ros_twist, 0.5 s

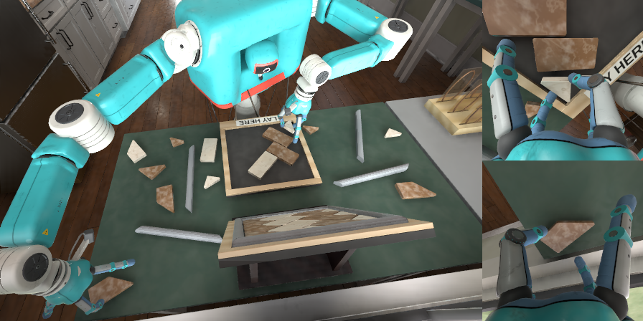R 385 -747 58, 1 0 -100, 100 -5 1, 63, tips 0 -39 123, 90 0 114, 0 38 123, -96 0 108. L 286 -24 58, -12 -21 -97, -48 -84 24, 30, tips 0 21 124, 83 0 118, 0 -22 124, -82 0 118. Base. Camera 658 -485 629, -50 32 -81, 60 80 -5

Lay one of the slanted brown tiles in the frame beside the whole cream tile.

right_twist: {linear: {x: 0.002, y: 0.000, z: -0.051}, angular: {x: -0.01, y: 0.02, z: -0.01}}
right_gripper: {position: 0.064}
right_thumb: {thumb_x: 0.000, thumb_y: 0.000, thumb_z: 0.000}
right_index: {index_x: 0.000, index_y: 0.000, index_z: 0.000}
right_middle: {middle_x: 0.000, middle_y: 0.000, middle_z: 0.000}
right_ring: {ring_x: 0.000, ring_y: 0.000, ring_z: 0.000}
left_twist: {linear: {x: 0.003, y: -0.002, z: -0.017}, angular: {x: 0.00, y: 0.00, z: 0.00}}
left_gripper: {position: 0.015}
left_thumb: {thumb_x: 0.000, thumb_y: 0.000, thumb_z: 0.000}
left_index: {index_x: 0.000, index_y: 0.000, index_z: 0.000}
left_middle: {middle_x: 0.000, middle_y: 0.000, middle_z: 0.000}
left_ring: {ring_x: 0.000, ring_y: 0.000, ring_z: 0.000}
cmd_vel: {linear: {x: 0.000, y: 0.000}, angular: {z: 0.000}}
